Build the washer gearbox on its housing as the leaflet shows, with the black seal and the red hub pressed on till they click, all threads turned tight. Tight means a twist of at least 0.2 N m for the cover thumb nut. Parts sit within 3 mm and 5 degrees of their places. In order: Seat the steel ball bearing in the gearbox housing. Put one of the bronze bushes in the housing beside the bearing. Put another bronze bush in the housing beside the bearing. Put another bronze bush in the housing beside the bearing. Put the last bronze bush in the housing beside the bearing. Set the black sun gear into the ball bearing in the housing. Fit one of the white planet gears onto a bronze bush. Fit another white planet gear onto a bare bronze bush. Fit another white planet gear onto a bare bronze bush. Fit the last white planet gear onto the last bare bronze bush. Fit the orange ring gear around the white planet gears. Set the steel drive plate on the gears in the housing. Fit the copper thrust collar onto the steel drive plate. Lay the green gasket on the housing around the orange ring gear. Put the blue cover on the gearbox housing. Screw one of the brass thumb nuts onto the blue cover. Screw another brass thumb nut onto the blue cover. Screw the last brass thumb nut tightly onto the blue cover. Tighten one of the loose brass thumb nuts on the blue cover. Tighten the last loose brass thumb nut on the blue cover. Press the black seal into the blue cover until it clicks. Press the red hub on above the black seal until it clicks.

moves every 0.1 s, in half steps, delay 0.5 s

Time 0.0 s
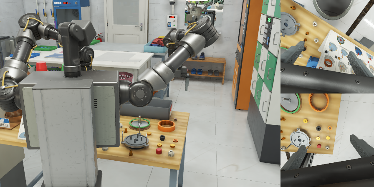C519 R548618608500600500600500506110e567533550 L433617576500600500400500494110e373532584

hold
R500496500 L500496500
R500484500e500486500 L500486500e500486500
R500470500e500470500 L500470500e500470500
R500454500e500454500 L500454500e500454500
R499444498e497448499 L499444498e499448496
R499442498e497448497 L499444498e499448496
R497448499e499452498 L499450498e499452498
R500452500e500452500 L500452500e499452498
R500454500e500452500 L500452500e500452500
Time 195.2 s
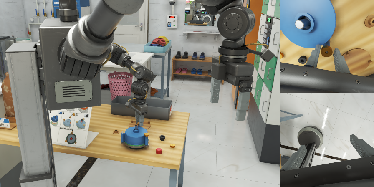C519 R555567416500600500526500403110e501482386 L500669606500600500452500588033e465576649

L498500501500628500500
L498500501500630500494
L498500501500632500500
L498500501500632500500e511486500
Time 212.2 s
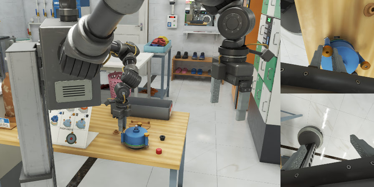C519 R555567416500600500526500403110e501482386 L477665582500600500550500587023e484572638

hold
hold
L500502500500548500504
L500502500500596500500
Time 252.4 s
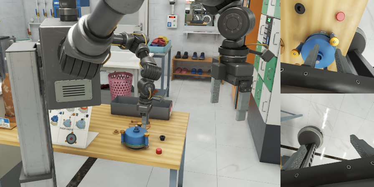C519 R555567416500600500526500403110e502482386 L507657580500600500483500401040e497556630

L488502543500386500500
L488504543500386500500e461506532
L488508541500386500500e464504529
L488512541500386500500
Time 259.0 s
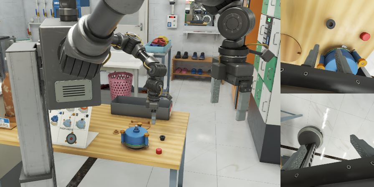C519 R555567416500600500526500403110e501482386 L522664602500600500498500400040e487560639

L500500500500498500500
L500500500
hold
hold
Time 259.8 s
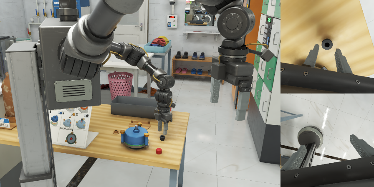C519 R555567416500600500526500403110e501482386 L532678601500600500552500415040e492573629

L500518500
hold
hold
hold
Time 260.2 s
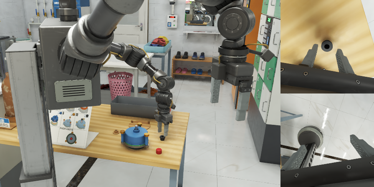C519 R555567416500600500526500403110e501482386 L533682601500600500552500415046e492575627

L501500502500500500460
L501500502500500500460
L500500500500500500460
L499500498500500500469
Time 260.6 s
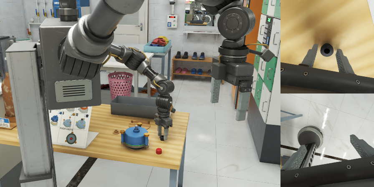C519 R555567416500600500526500403110e501482386 L533686601500600500552500415046e492578625

hold
hold
L498488501
L498470501
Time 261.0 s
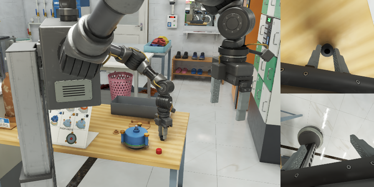C519 R555567416500600500526500403110e501482386 L533686601500600500552500415030e492578625

L489444498
L473424491
L455414483e483446547
L440418478500502500500e481448546
L430428473
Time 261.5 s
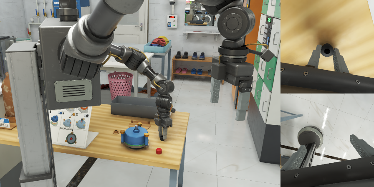C519 R555567416500600500526500403110e501482386 L532686601500600500552500415030e492578626

L421436472
L418442469
L413446468
L412454465
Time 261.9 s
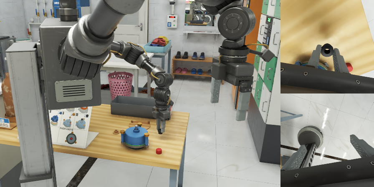C519 R555567416500600500526500403110e501482386 L528673599500600500552500415030e490570633

L412466465e502476506
L427486472e509482496
L452506482e509494495
L478516491
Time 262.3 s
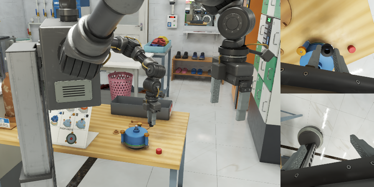C519 R555567416500600500526500403110e501482386 L514660594501600500552500414030e485563640

L493514498
hold
hold
hold
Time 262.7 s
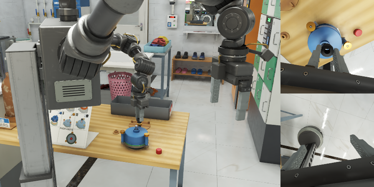C519 R555567416500600500526500403110e501482386 L498653588501600500551500414030e485559642

hold
L500502500
L501506502
L501510502
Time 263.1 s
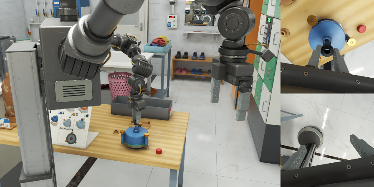C519 R555567416500600500526500403110e501482386 L495655587500600500552500414030e485560641

L501512502
L500512500
L500512500
L500514500
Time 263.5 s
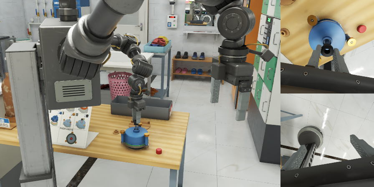C519 R555567416500600500526500403110e501482386 L495655587500600500552500414030e485561641

L500514500
L500514500
L500512500
L500512500
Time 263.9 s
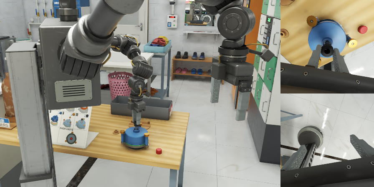C519 R555567416500600500526500403110e501482386 L496657587500600500552500414030e485562641

L500512500
L500512500
L500512500
L500514500
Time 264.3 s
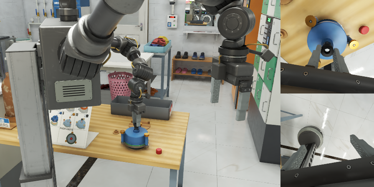C519 R555567416500600500526500403110e501482386 L496660587500600500552500414030e484564641

L500514500
L500512500
L498508501
hold
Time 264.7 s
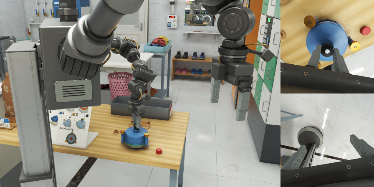C519 R555567416500600500526500403110e501482386 L496662587500600500552500414030e484566640

hold
L500504500
L500510500
L500514500
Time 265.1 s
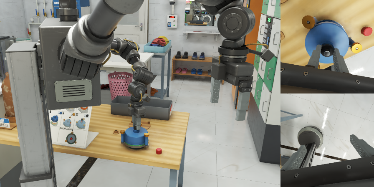C519 R555567416500600500526500403110e501482386 L496665587500600500552500414030e483567640

L500516500
L500518500
L500520500
hold
hold
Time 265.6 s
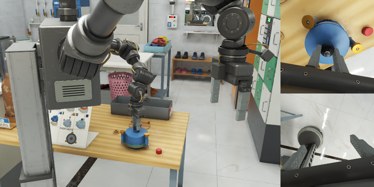C519 R554567416500600500526500403110e501482386 L496665587500600500552500414030e483568640

hold
hold
L500512500
L500504500
L500500500
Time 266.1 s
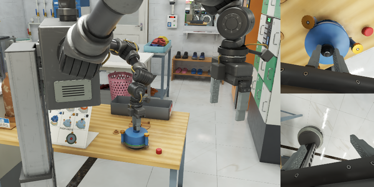C519 R554567416500600500526500403110e502482386 L496666587500600501551500414030e483568640

L500498500
L500496500
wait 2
L500500500
hold
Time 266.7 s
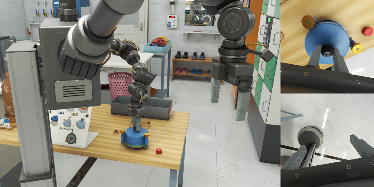C519 R555567416500600500526500403110e501482386 L496666587500600500552500414030e483568640

hold
hold
L500500500500500500514
hold
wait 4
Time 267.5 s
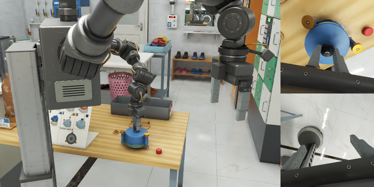C519 R555567416500600500526500403110e501482386 L496666587500600500552500414030e483568640

L500476500500504500500
L501448497500510500500
L510414492500520500500
L522406483500528500500e537420490
L549436465500534500500e559428463
L570486448501536502500e567466441
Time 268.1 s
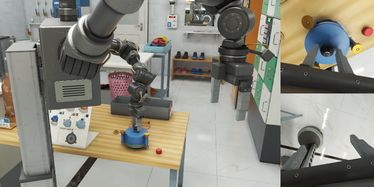C519 R555567416500600500526500403110e501482386 L496666587500600500552500414044e483568640

L586530438499536503500e562510427
L588554439498536501500e554534422
L583570443500536500500e542554424
L573580449499536498500e534560425
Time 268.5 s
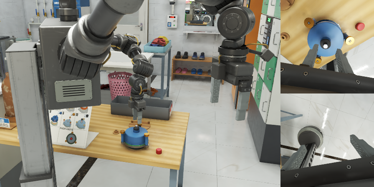C519 R555567416500600500526500403110e501482386 L497652586501600500542500409044e487558640

L557590457499534498500
L539596473499532498500
L522582485499524498500
L511558494499516498500
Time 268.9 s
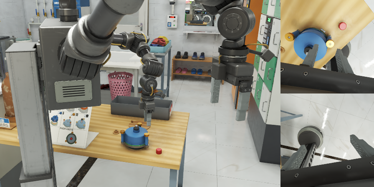C519 R555567416500600500526500403110e501482386 L512654575500600500519500402044e498556628

L503530501501508497500
L498512501
hold
hold
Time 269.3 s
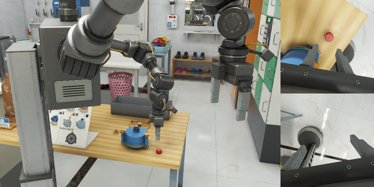C519 R555567416500600500526500403110e501482386 L524670567499600500496500400044e504568614

hold
L501516502
L501532502
L500544500
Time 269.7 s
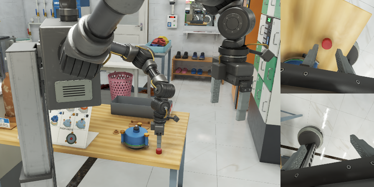C519 R555567416500600500526500403110e501482386 L525678566500600500489500401044e504573611

L500544500
L500538500
L500526500
L500512500498500501500
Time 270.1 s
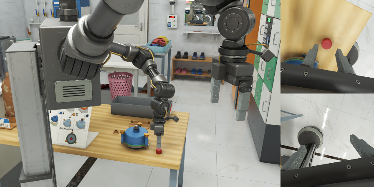C519 R555567416500600500526500403110e501482386 L525679566501600500489500401044e503573611

hold
hold
hold
L500500500502500499460
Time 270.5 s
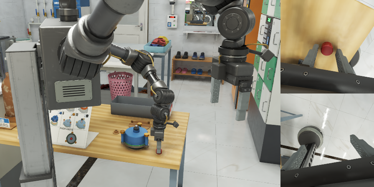C519 R555567416500600500526500403110e501482386 L525687566500600500489500401044e502578608

L500500500502500499460
L500500500500500500460
hold
L500500500500500500470
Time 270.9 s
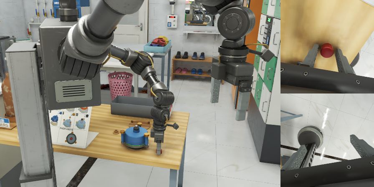C519 R555567416500600500526500403110e501482386 L525688566500600499489499401044e502580608

hold
L500496500
L498478501500496500500
L498456501500490500500
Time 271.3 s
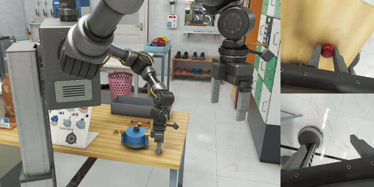C519 R555567416500600500526500403110e501482386 L525689566500600500489500401029e502580608

L498426501500482500500
L495406504500476500500
L494392507500472500500e507434536
L486392509501470502500e503434537
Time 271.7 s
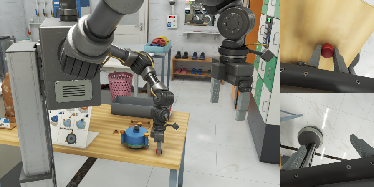C519 R555567416500600500526500403110e501482386 L525688566500600500489500401029e502580608

L478394515501470502500e498432541
L464404524501470502500e490440547
L444430538499470503500
L425458552499468503500
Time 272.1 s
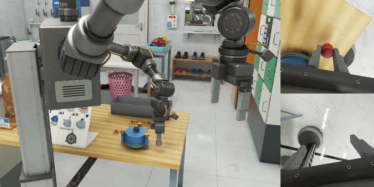C519 R555567416500600500526500403110e501482386 L524674567501600500501500400029e503573613

L412482561501468502500e453480569
L410494562500470500500e453476563
L415512558500472500500
L423526550501474502500
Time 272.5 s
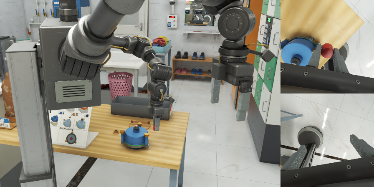C519 R555567416500600500526500403110e501482386 L520654570501600500521500402029e502560620

L451534533501480502500
L475534518501488502500
L494524507500494500500
hold
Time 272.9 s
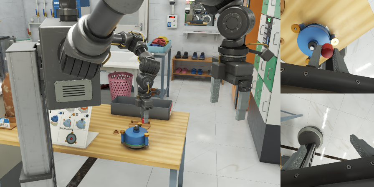C519 R555567416500600500526500403110e501482386 L504651581501600500540500408029e494555633

hold
hold
hold
hold
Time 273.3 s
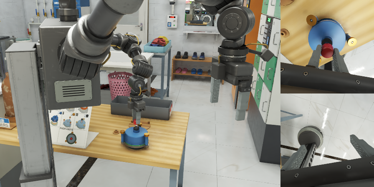C519 R554567416500600500526500403110e501482386 L495657587500600500551500414029e486559640

L500504500
L500508500
L500512500
L498512501
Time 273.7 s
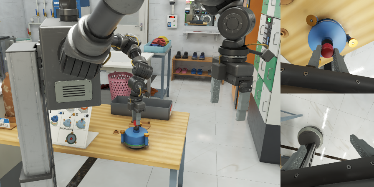C519 R555567416500600500526500403110e501482386 L495657587500600500551500414029e486560640

L498514501
L500512500
L500514500
L500512500
hold
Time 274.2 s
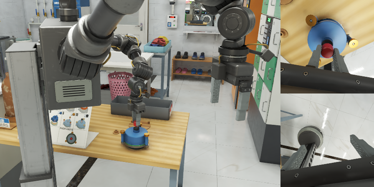C519 R555567416500600500526500403110e501482386 L495659587500600500551500414029e486561640

hold
hold
L500500500500500500510
L500500500500500500507
